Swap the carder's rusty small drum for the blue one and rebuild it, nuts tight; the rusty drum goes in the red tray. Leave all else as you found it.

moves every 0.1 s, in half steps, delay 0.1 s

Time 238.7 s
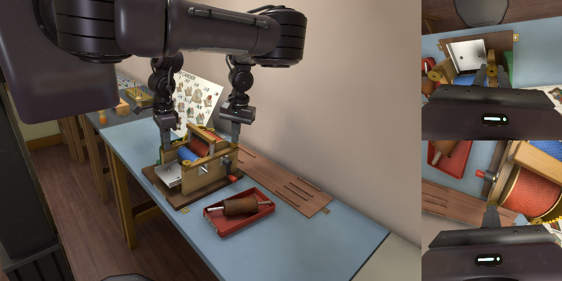C530 R527610441500600500410500543000e533517372 L468615436500600500456500590025e430522494

R498498498500392500500 L498498498500602500500
R498496498500390500500 L498498498500602500500
R498498498500392500500 L498498498500602500500e510478497
R498498498502392500500 L498498498500604500500
R498498498500390500500 L498498498500604500500
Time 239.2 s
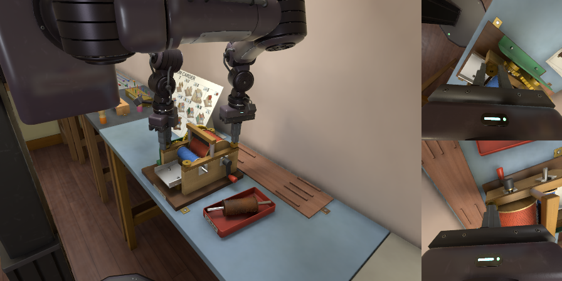C530 R527610441500600500414500450000e532508374 L468615436500600500544500590025e433517493

R498500498500390500500 L498498498500604500500e513474492
R498500498500392500500 L498498498500602500500
R498498498500392500500 L498498498500602500500
R498498498500392500500 L498498498500604500500e511476495
R498498498502392500500e495488507 L498498498500604500500
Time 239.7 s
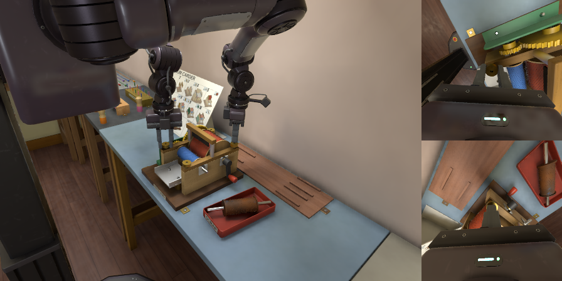C530 R527610441500600500500500400000e530501378 L468615436500600500599500513025e436510492

R498498498502390500500e498498502 L498498498500604500500
R500498496500390500500e497504506 L498498498500602500500
R500498498500390500500e497504506 L498498498500602500500
R498498498500392500500e498506504 L498498498500604500500e514470486
R498498498500392500500e498504504 L498498498500604500500
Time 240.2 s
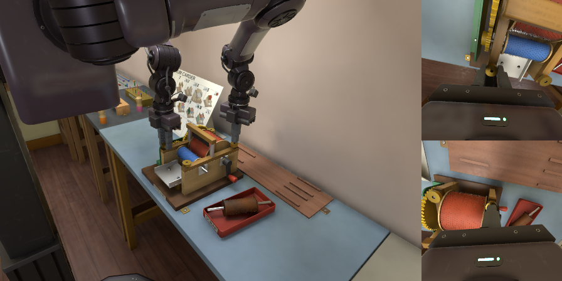C530 R527610441500600500587500450000e529499378 L468615436500600500565500424025e440503489

R498498498500390500500e498504504 L498498498500602500500
R498500498500390500500e498508504 L498498498500602500500e500494500
R498500498500392500500 L498498498500604500500e497502504
R498498498500392500500e497498504 L498498498500604500500e495504507
R498496500502390500500e502506498 L498498498500604500500
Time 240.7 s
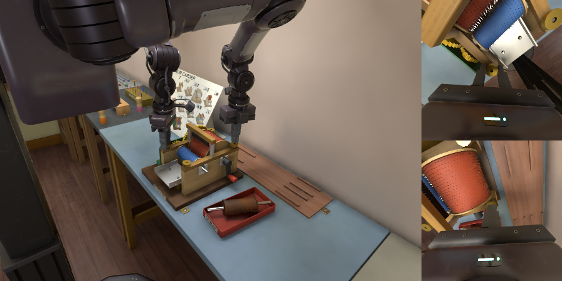C530 R527611441500600499587500549000e529498379 L468615436500600500473500404025e442499487

R498500496500390500500 L498498498500602500500e498498502
R498498498500392500500e488482516 L498498498500602500500e498500502
R496498498500392500500 L498498498500604500500e497502504
R498500498500398500500 L498498500500596500511e496500502
R500506498500436500500 L498498500500560500500
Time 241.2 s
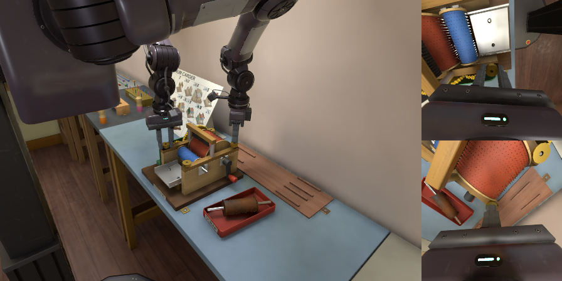C530 R527610441500600500501500600000e527495380 L468615436500600500405500470025e442499487

R498514498
R498518498500498500500
R498518498
hold
R498520498500508500500 L500502500500492500500
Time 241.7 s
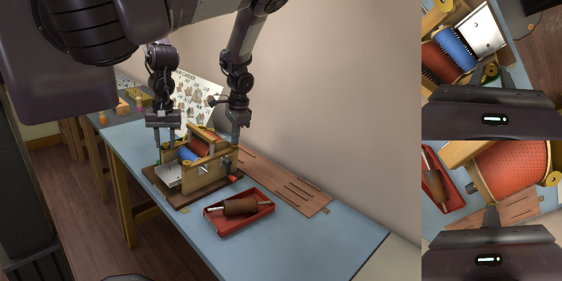C530 R527612441500600500473500596000e526494382 L467615436500600500400500496036e442498487

R498520498500546500500 L502502502500456500500
R498520498500588500500 L502500502500418500500
R498520498500608500500 L500498500500402500500
R498520498500612500500 L498498500500398500500
R498520498500612500500 L500500500500396500500
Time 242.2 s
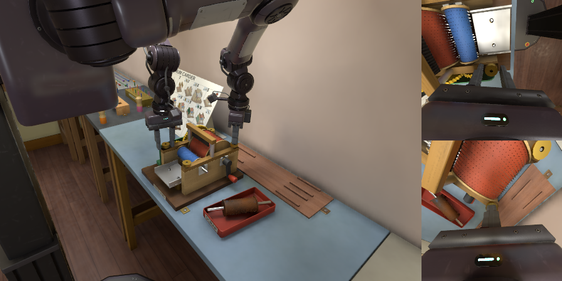C530 R527612441500600500527500596000e528499380 L468615436500600501415500447036e440503489

R498520500500610500500 L500500500500396500500
R498520500500610500500 L500500500500398500500
R498520500500612500500 L500500502500398500500e489520509
R498520500500612500500 L500500502500396500500
R498520500500612500500 L500500502500396500500
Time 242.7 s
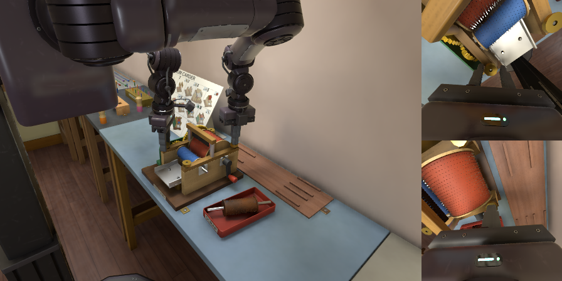C530 R527612441500600500597500526000e531508376 L468615436500600500498500400036e436510492

R500518500500612500500 L498500500500398500500
R500518500500612500500e499534494 L500500500500398500500e491520505
R500518498500612500500e499532494 L500500500500398500500
R500518498500612500500e498538496 L500500500500396500500
R500518498500612500500e498536496 L500500500500396500500
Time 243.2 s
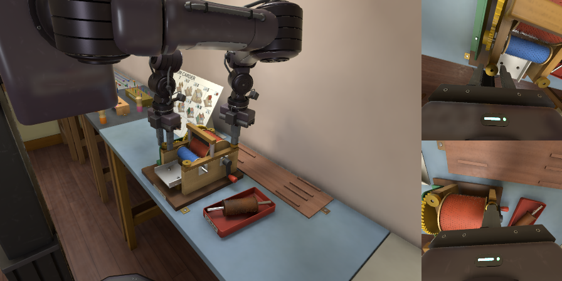C530 R527612441500600500571500429000e532515373 L468615436500600500582500443036e433517493

R500518498500612500500e498530496 L500498500500398500500e500500500
R500518498500612500500e498518500 L498500500500398500500e502496498
R500518498500612500500e496516502 L500498500500398500500
R500518498500612500500e496510502 L500500500500396500500e500498502
R498518498500612500500e498510502 L500500500500396500500e502492500
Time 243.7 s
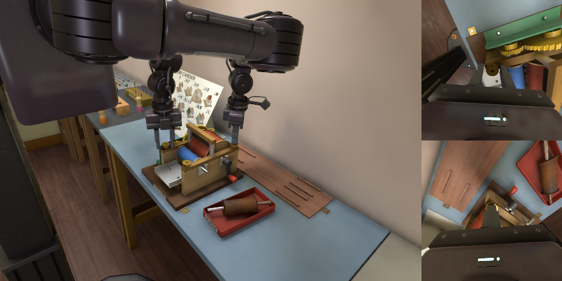C530 R527612441500600500474500403000e532520372 L467615436500600500593500537036e431519494

R498518498500612500500e498510502 L500500500500398500500e500502498
R498518498500612500500e498512502 L500500500500398500500e502496498
R498518498500610500500e497510504 L500500502500396500500
R498518498500612500500e498504500 L500500500500396500500
R498518500500612500500e497510504 L498500500498396500500
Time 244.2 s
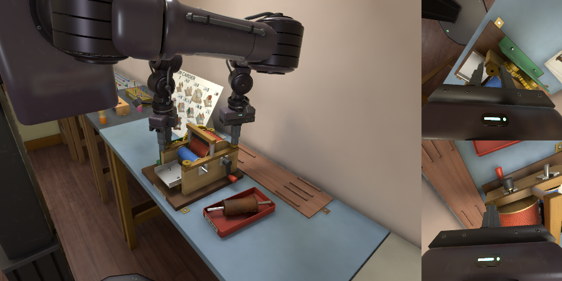C530 R527612441500600500404500473000e532520372 L468615436500600500520500598036e432519494

R498516500500604500500e496514502 L500498502498404500481
R498510500500566500500e498502502 L500500502500442500500
R500502500e500492500 L500500500500480500500
R500494500e500486502
R498488498e500482504
